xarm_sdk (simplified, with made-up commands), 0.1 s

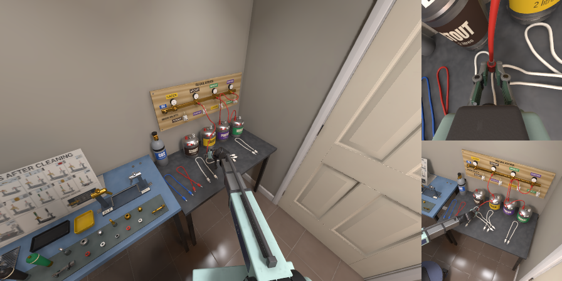R 850 146 73, 60 46 -65, 36 -89 -29, 15. Head -4 38. Camera 41 165 865, 78 -5 -62, -6 -100 0
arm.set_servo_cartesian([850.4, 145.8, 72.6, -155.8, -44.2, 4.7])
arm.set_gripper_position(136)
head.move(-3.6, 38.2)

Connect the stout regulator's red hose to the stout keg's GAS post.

arm.set_servo_cartesian([851.0, 147.4, 75.1, -155.9, -44.5, 5.0])
arm.set_gripper_position(0)
head.move(-3.8, 38.3)
